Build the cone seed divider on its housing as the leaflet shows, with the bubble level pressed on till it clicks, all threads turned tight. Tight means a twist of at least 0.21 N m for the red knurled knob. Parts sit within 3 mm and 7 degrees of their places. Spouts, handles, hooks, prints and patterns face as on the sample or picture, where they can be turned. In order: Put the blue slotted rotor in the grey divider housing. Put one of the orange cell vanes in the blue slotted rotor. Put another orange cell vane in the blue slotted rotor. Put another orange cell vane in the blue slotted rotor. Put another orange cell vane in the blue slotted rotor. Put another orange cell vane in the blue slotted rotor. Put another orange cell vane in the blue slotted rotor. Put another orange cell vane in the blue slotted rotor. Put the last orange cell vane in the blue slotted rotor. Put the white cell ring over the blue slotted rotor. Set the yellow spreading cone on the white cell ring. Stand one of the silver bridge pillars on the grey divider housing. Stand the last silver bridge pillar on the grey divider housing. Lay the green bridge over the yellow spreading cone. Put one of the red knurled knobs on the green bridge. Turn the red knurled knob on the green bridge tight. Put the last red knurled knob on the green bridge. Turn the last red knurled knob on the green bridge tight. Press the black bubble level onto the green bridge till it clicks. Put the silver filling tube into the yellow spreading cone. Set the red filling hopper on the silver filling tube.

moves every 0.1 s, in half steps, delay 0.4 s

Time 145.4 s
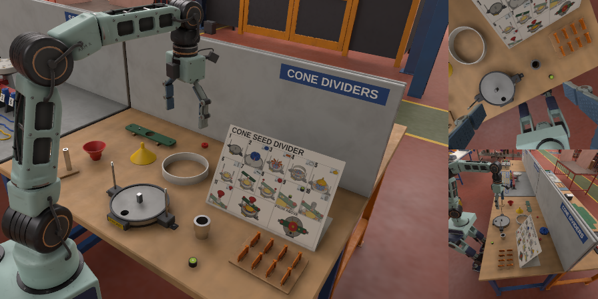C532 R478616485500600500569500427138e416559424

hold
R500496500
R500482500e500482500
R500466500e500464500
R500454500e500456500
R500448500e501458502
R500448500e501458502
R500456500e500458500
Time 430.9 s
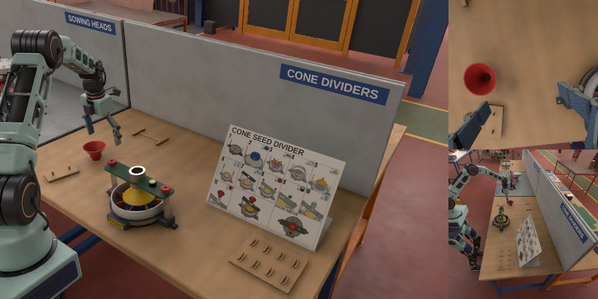C532 R393677558501599511589504455124e393570471

R458544556507474497500
R474540533504484498500
R489532514
R498516505503500501500
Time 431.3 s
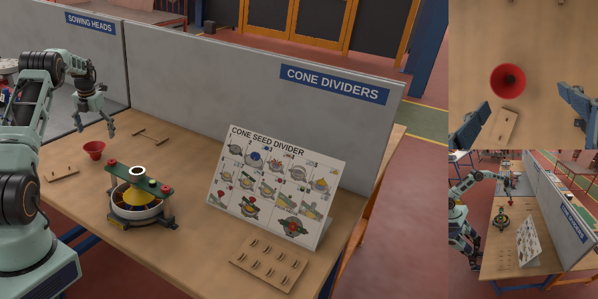C532 R380682574501599514598501480124e388587481

R501504502503500501500
hold
hold
R499514498
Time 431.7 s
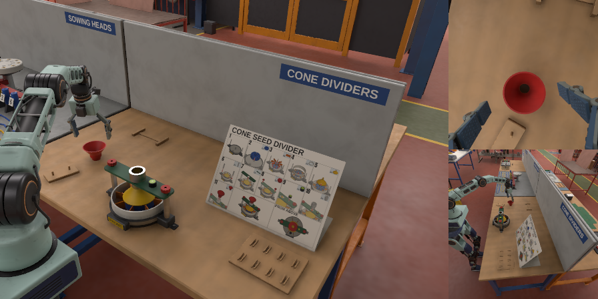C532 R374691582502599516600500493124e384602486

R499528498
R501546497
R499552498
R501544497
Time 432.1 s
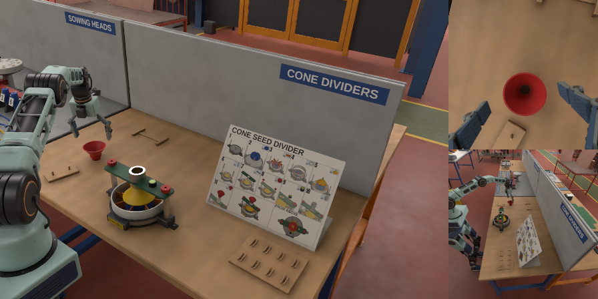C532 R374691582501598517600500493124e385601486

R500526500
R500510500
hold
hold
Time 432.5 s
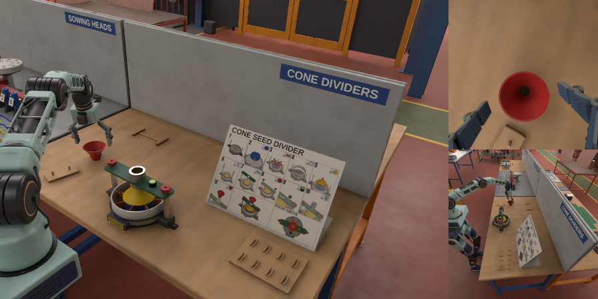C532 R374699582501599517600500493124e384605487

R500498500501500502465
hold
hold
R500502500
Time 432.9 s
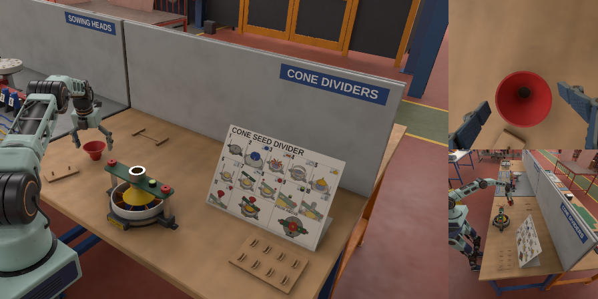C532 R374703582501599517600500493124e384607487

hold
hold
hold
R500502500500500500494
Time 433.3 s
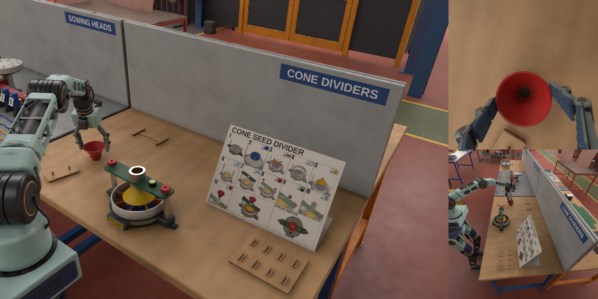C532 R374702582500598518600501493095e385606487

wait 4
R500488500
R502472499
R505440496
R511418486500502500500
R524406471
R537410453499504498500
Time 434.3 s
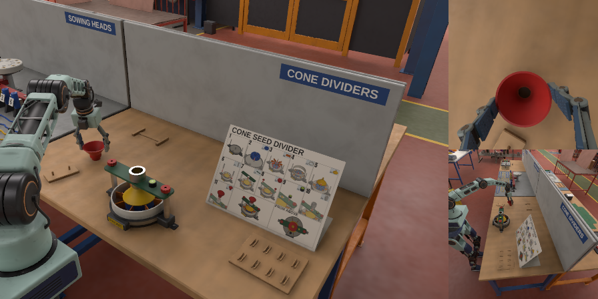C532 R374702582501598517600501493094e385605487

R548422439497506499500
R556436428498508501500
R563452423498508501500
R566460417497508499500
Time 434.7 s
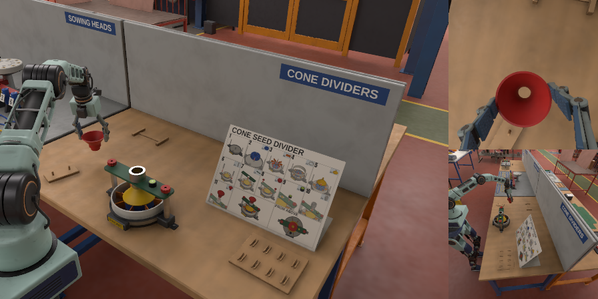C532 R376686579501598518600501492094e386591483

R566466417497508499500
R570468415497508499500
R569470413498508501500
R566470415498508501500
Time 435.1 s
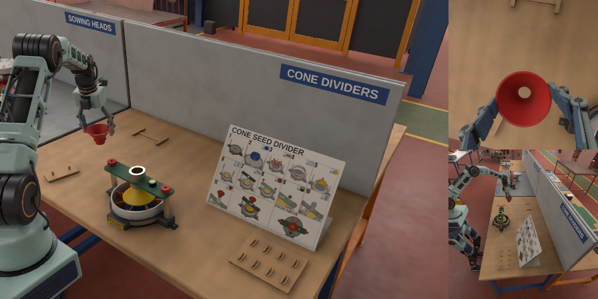C532 R390671562502598518599501486094e394565467

R566470417497508499500
R568470416497508499500
R567470419498510501500
R568470416498510501500
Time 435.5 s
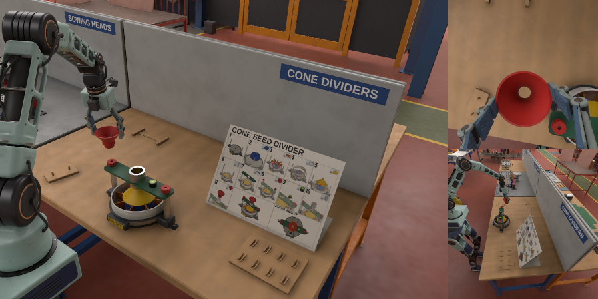C532 R403665545503598518598501481094e398554456

R568470416497508499500
R566474417497508499500
R561490424497508499500
R553508434500506500500
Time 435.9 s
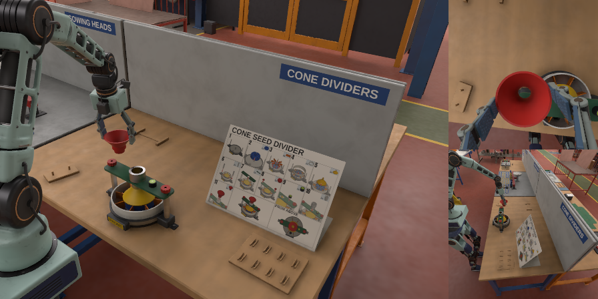C532 R417659527503598518597501475094e402544441

R534520459500504500500
R514526482
R504520498
R501512502
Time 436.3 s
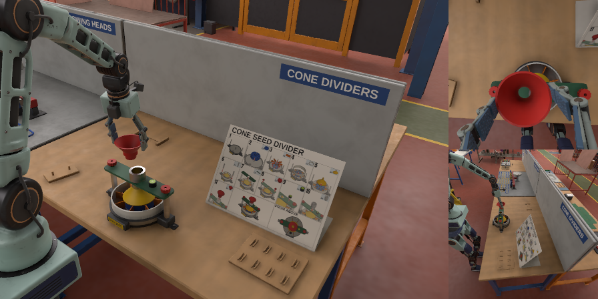C532 R433654508505598517595501468094e404538425

hold
hold
R500500500
hold
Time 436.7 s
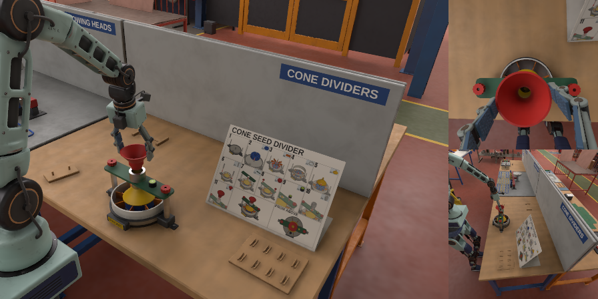C532 R436658504505598517594501467094e405539426

hold
R498506501499500498500
R496512502
R498514501499500498500
R500512500
R500514500
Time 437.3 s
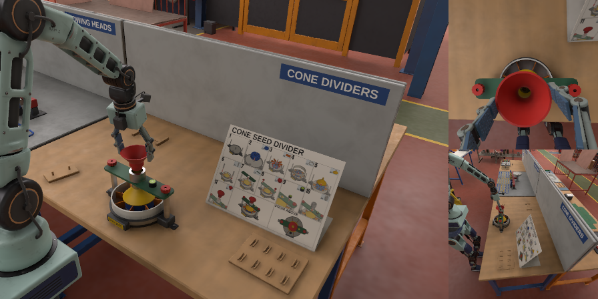C532 R436659504505598517594501467094e405539426

R500518500
R500518500
R500514500
hold
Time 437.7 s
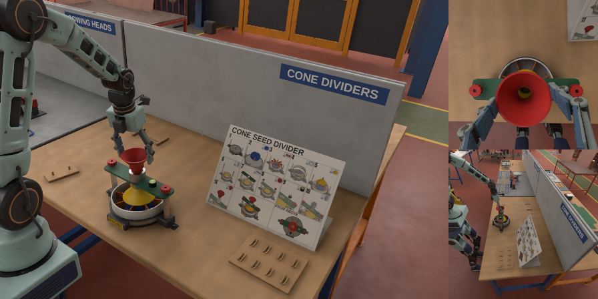C532 R436662504506598516594500467094e405539428

R500502500
hold
hold
R500500500500500500522
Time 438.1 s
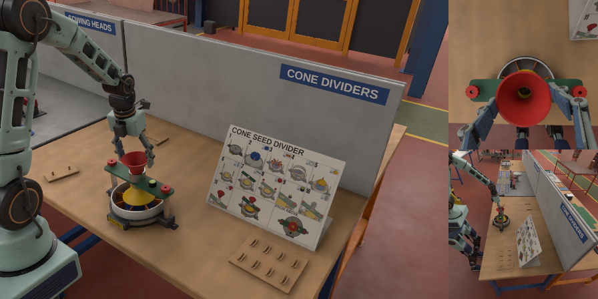C532 R436665504506598517594500467094e406540430

hold
hold
hold
hold
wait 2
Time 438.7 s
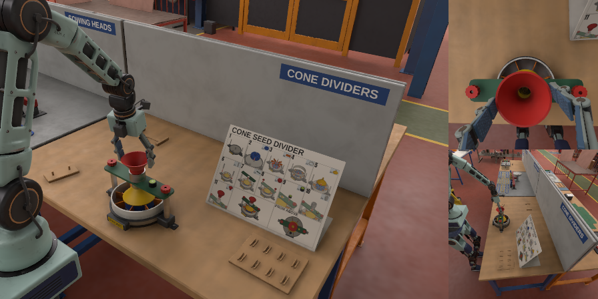C532 R436665504506598517594500467109e406540430

hold
R500488500
R500472500
R502450499
R508436494498500501522
R533436477
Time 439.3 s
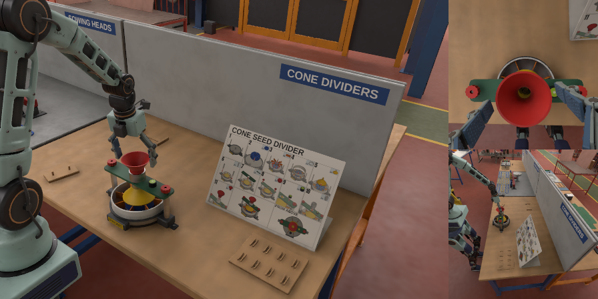C532 R436665504506598517594500467116e406540430

R559446461
R570462453
R569476453
R551488464
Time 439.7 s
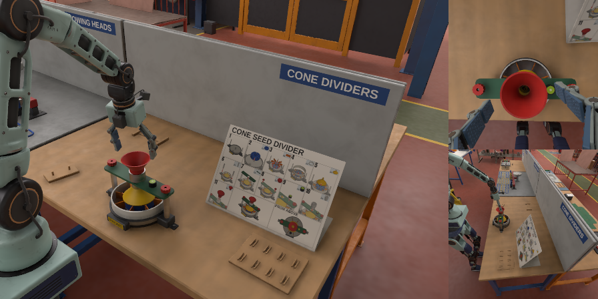C532 R436655504506598516594500467118e404538424

R532492478
R514496491
R505500497
hold
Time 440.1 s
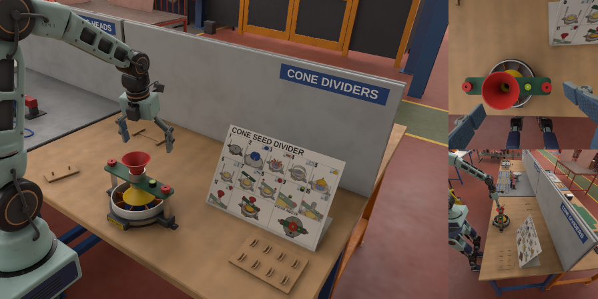C532 R452646493505598517594500467138e405536417

hold
hold
hold
hold
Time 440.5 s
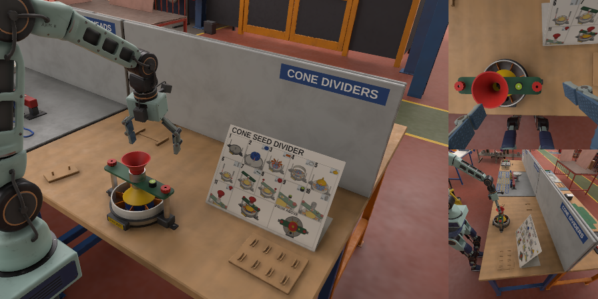C532 R454646492506599516594500467138e405536417

hold
hold
hold
hold
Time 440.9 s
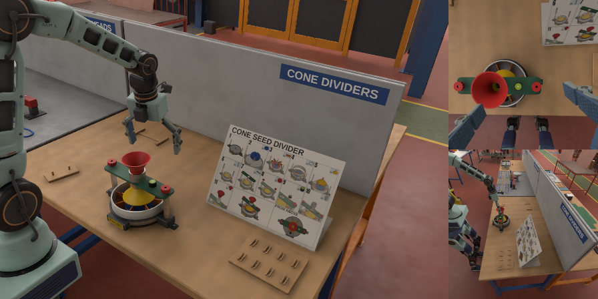C532 R454646492506599516594500467138e405536417

hold
hold
hold
hold
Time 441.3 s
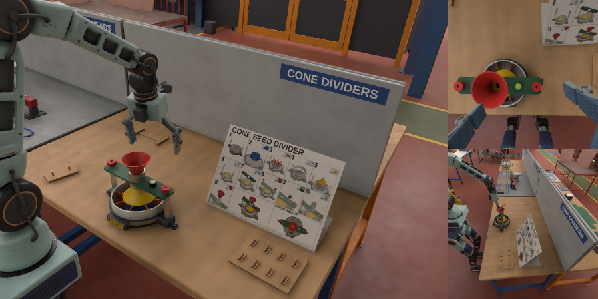C532 R454646492506599516594500467138e405536417

done
